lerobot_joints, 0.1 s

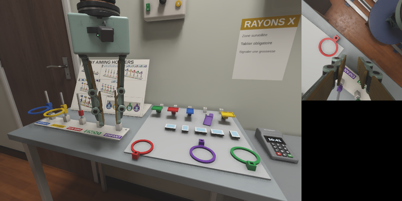R joints 25 17 142 4 21 117, 439 -176 125, 1 3 -100, -56 83 2, 32. Torso joints 50. Camera 135 -400 284, 90 30 -31, 31 -95 -1
{"j1.pos": 24.5, "j2.pos": 17.2, "j3.pos": 141.7, "j4.pos": 4.3, "j5.pos": 21.4, "j6.pos": 117.4, "grip.pos": 18, "t1.pos": 50.2}

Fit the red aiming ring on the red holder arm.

{"j1.pos": 28.2, "j2.pos": 19.3, "j3.pos": 140.8, "j4.pos": 0.3, "j5.pos": 19.7, "j6.pos": 133.5, "grip.pos": 18, "t1.pos": 50.1}
